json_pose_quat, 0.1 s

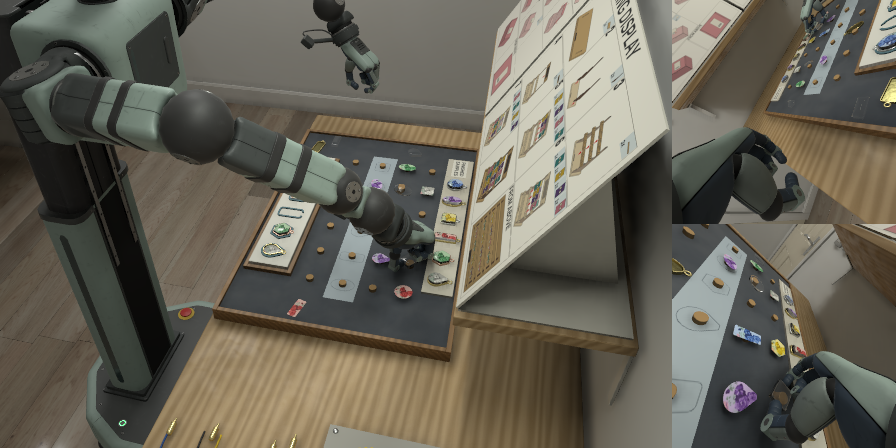R 603 -94 24, 1 0 -100, 61 79 0, 12, tips 14 21 91, 15 56 92, 5 37 62, -8 34 55. L 408 376 83, 0 1 -100, -92 38 0, 7, tips 15 -25 91, 15 -54 92, 5 -36 63, -8 -34 55. Base. Camera 705 -895 805, -21 73 -65, 97 26 -3
{"right": {"position": [0.603, -0.094, 0.024], "rotation": [0.004, 0.323, 0.946, 0.000], "gripper": 0.012, "thumb": [0.014, 0.021, 0.091], "index": [0.015, 0.056, 0.092], "middle": [0.005, 0.037, 0.062], "ring": [-0.008, 0.034, 0.055]}, "left": {"position": [0.408, 0.376, 0.083], "rotation": [0.002, -0.556, 0.831, 0.003], "gripper": 0.007, "thumb": [0.015, -0.025, 0.091], "index": [0.015, -0.054, 0.092], "middle": [0.005, -0.036, 0.063], "ring": [-0.008, -0.034, 0.055]}, "base": [0.000, 0.000, 0.000]}

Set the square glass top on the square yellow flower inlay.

{"right": {"gripper": 0.010, "thumb": [0.014, 0.023, 0.090], "index": [0.015, 0.053, 0.090], "middle": [0.005, 0.037, 0.060], "ring": [-0.008, 0.034, 0.053]}, "left": {"gripper": 0.008, "thumb": [0.014, -0.025, 0.091], "index": [0.014, -0.054, 0.092]}}
